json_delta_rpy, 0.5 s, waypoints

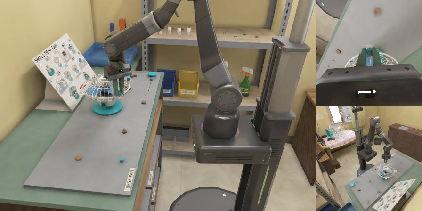R 501 -101 1007, 0 0 -100, 80 60 0, 15. Base. Camera 338 989 1578, -1 -86 -51, -100 0 1

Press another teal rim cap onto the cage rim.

{"arm": {"position": {"x": -0.7, "y": 0.2, "z": -16.0}, "rotation": {"roll": 0.0, "pitch": -0.1, "yaw": 0.0}, "grip": 0.00}, "base": {"forward": 0.0, "left": -0.1, "turn_left": 0.0}}
